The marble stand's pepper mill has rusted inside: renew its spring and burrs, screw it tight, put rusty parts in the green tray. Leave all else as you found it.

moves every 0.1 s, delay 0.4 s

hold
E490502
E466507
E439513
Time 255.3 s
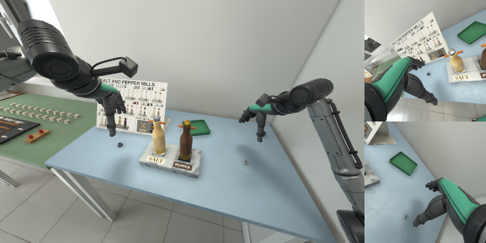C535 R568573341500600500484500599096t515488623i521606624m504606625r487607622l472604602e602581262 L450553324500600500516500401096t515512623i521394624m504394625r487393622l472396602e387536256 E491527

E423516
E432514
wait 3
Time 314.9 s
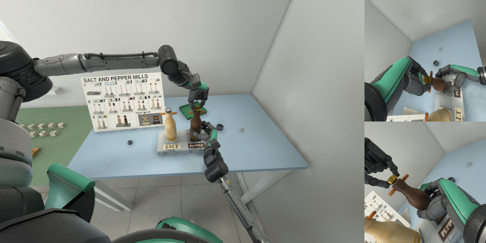C543 R514602345437514577577500563047t515513624i520575625m504575625r487575622l472590609e561604216 L513574346500600500421500438010t514471624i515437625m507455563r490458556l478459551e411521308 E521540

L500499500500440502500e556485513
L500498500500445502500
L500498500500453501500e544493505
L499499500500466501500e532495502
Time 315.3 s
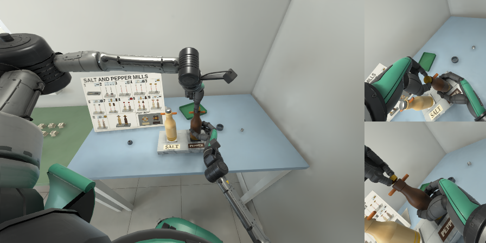C543 R514602345437514577577500563047t515513624i521575625m504575625r487575622l472590609e561604216 L512574346502600499489500401010t514471624i515437625m507455563r490458556l478459551e421519312 E521540

L499498500500483501500t504484495r499499499
hold
L500498500500499501500
Rt499518497r501497500 L500499500
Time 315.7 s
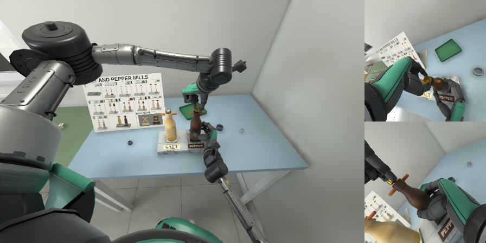C543 R514602345437514577577500563047t515513624i520575625m504575625r487575622l472590609e560604216 L512574346502600500556499417010t514471624i515437625m507455563r490458556l478459551e440516316 E521540

hold
Lt504487497i502511497
L500500500500501500500t501495499i500504499
L500501500500503500500t500501500i500499500
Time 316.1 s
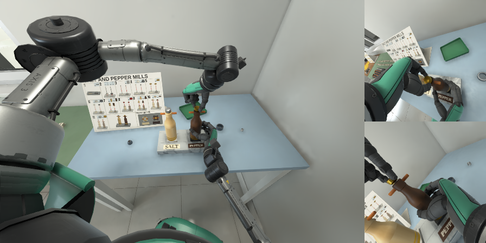C543 R514602345437514577577500563047t515513624i521575625m504575625r487575622l472590609e561604216 L512574346501600501563500423011t514472624i515437625m507455563r490457556l478459551e444514316 E521540

L500501500500513500500t500501500i500499500
L500501500500527500500t500502500i500498500e479496497
L500501500500542500500t500502500i500498500
L500500500500552500500t500503500i500497500
L499500499500557500500i500497500m500500502r500501501l500501501e448506488
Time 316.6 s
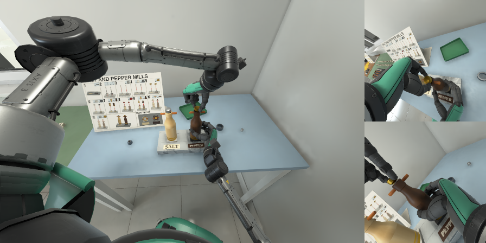C543 R514602345437514577577500563047t514513624i521575625m504575625r487575622l472590609e561604216 L512574346501600501562500422012t514473624i515436625m507455563r490457556l478459551e444514316 E521540

L500499499500559500500t501501500m500501505r500501502l501502503
L501500499500559499500i500498500m500502507r500502506l501502505
L501499500500557499500m500501507
L500499500500553499500m499500505e475510489
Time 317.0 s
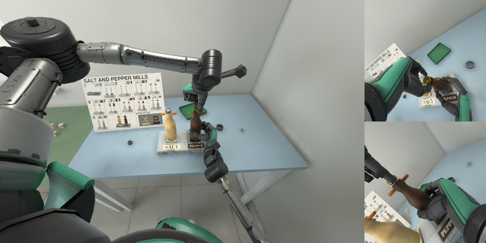C543 R514602345437514577577500563047t514513624i521575625m504575625r487575622l472590609e560604216 L513575346500600500515500401016t514475624i515433625m507455563r490457556l478459551e431515315 E521540

Rt501519497 L500499500500550498500r500500502l500500502
L500499500500548498500m500500502r500500502
L500500500500547499500m500500502r500500502l500500502
L501500500500547499500r500500502
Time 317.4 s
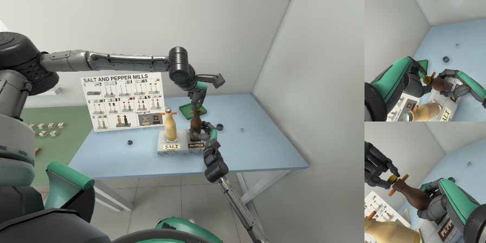C543 R514602345437514577577500563047t514513624i521575625m504575625r487575622l472590609e561604216 L513574346499600500439500421018t515476624i515430625m507457570r490459561l479461556e414519309 E521540

L501500500499551500500r500500502l501500502
L500500499499556500500r500500502
L501499499499559500500
L501500499500559500500e552506517
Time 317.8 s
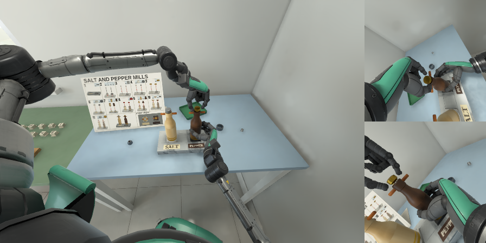C543 R514602345437514577577500563047t514513624i521575625m504575625r487575622l472590609e561604216 L513574346499600501403500476018t515476624i515430625m506457573r490460564l478461558e412523309 E521540

L500500499500559500500
L500499499500559501500
L500499499500552501500e554497505
L500499499500542502500
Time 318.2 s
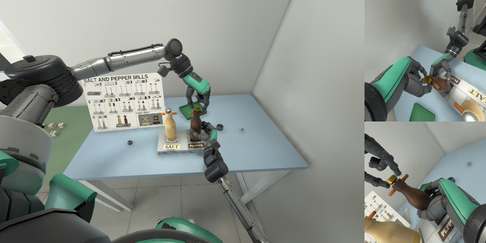C543 R514602345437514577577500563047t514513624i521575625m504575625r487575622l472590609e561604216 L513574346500600501413500549018t515476624i515430625m506457574r490460566l479461560e424529314 E521540

L499499499500526502500
L499500499500512501500
L499500500500503501500
hold
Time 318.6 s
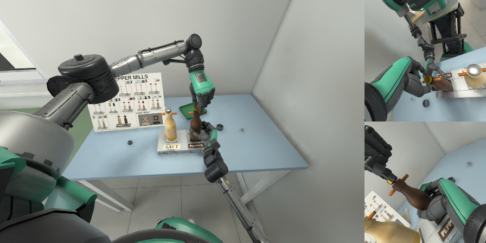C543 R514602345437514577577500563047t514513624i521575625m504575625r487575622l472590609e560604216 L513574345502600501473500596018t515476624i515430625m506457574r490460566l479461560e445530318 E521540

hold
hold
Lt501496500i500504500
Lt501495500i500505500
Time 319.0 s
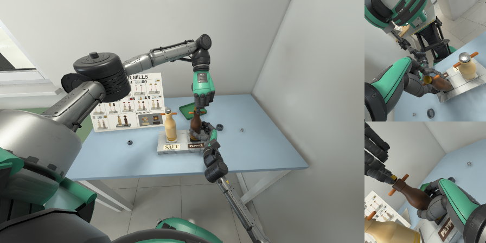C543 R514602345437514577577500563047t514513624i521575625m504575625r487575622l472590609e560604216 L512575345501600500496500600018t515476624i515430625m506457574r490460566l479461560e452529318 E521540

Lt500495500i500505500
Lt500496500i500505500
Lt500501500i500505500
Lt500498499i500502499
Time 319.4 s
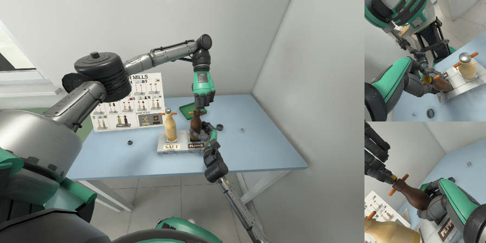C543 R514602345437514577577500563047t514513624i521575625m504575625r487575622l472590609e560604216 L513574345501600500496500600017t515475624i515431625m506457574r490460566l479461560e452529318 E521540

Lt501491498i501507498m500500499r500500499l500500499
Lt501485496i502512496m500500497r500500497l500500497
L500499500500495500500t501483495i502515495l501500497
L500499499500482500500i502515495m500500497r500500497
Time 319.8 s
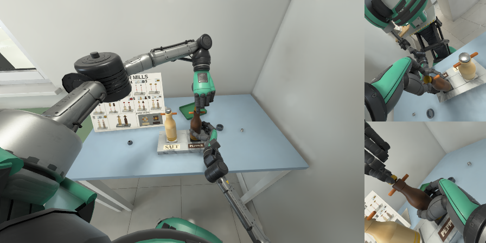C543 R514602345437514577577500563047t514513624i521575625m504575625r487575622l472590609e560604216 L513574345500600500496500600012t515473625i515436626m506457574r490460566l479461560e452529318 E521540

L500499499500467500500m500500497r500500497l501499497e468500500
L500498500500453499500m500500497
L500498500500445499500m500500497r500500497l500500498
L500498500500441499500t502484496m500500497r500499497l500500498e443498490
L501498500500441499500
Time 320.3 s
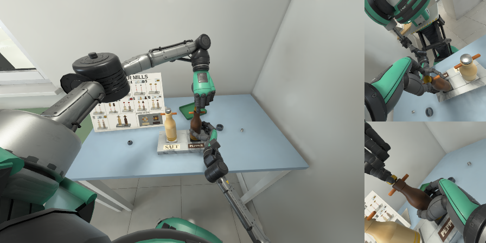C543 R514602345437514577577500563047t515513624i521575625m504575625r487575622l472590609e560604216 L512575345500600500487500599009t515471624i515437625m506457571r490460563l479461557e450530318 E521540

Rt501519497r500496499 L501498500500441499500m500500497r500499497l500499498
L500498500500442499500e459489482
L500499500500446498500
L501499500500451498500t503484495m500499498r500499499l500499499
